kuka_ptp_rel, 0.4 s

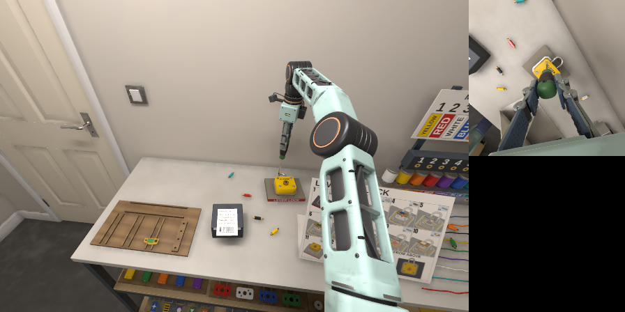R joints 6 64 34 33 -30 86 -59, 722 32 271, 3 0 -100, 94 -33 3, 31. Torso joints 446. Base. Camera 5 146 773, 77 10 -63, 13 -99 0

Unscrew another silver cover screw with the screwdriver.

PTP_REL {A1 -0.18, A2 -0.66, A3 -2.19, A4 0.93, A5 2.26, A6 -0.93, A7 47.29}
GRIP(0.4)
